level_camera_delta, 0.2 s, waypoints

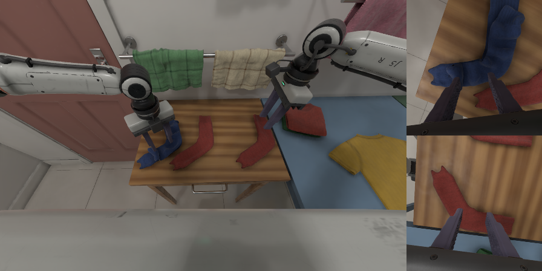R 230 381 325, -8 100 0, -3 0 100, 47. L -157 445 264, -3 100 -2, 82 3 57, 56. Base. Head 0 56. Camera 1329, 0 83 56, 100 0 0

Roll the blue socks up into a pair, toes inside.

R500500500 L503502503500500500496 B500500500 E500499
